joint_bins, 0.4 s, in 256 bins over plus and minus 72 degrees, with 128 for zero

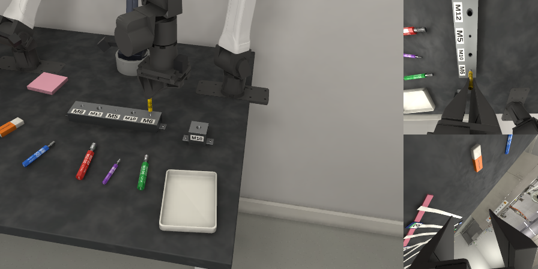R joints -17 -48 149 31 76 31, 292 -302 106, 75 3 -66, 43 74 53, 75. L joints 37 -7 118 69 90 115, 241 113 88, 0 1 -100, -98 21 0, 8. Camera 916 328 585, -74 -9 -66, -16 99 4

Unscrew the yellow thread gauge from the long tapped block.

128 128 128 128 128 128 255 128 128 128 128 129 128 85
